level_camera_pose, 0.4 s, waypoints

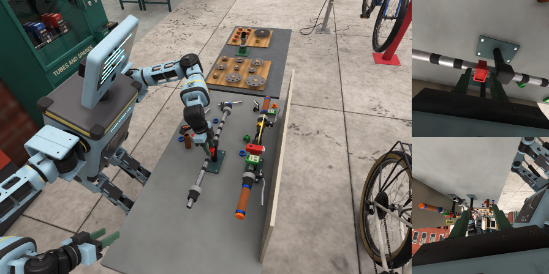R -363 757 313, 40 60 70, -92 25 31, 52. L -33 829 723, 26 96 -8, 30 0 95, 40. Base. Camera 987, -5 72 69, 100 6 0
R409689328540560570408525531052 L492707431526596492530500595040 B500500500

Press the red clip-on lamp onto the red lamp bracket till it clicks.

R409689328540559570408526531052 L486701434
